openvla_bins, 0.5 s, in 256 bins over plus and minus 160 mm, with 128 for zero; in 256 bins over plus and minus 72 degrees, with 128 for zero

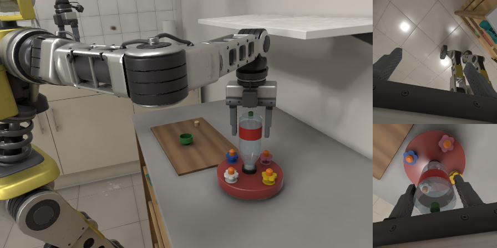R 157 17 687, 7 91 40, 96 5 -29, 67. L -500 -355 1215, 7 92 40, 73 23 -65, 110. Base. Camera 450, -7 -91 -40

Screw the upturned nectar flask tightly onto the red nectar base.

129 130 127 123 63 100 155 128 128 128 128 128 128 255 128 128 128
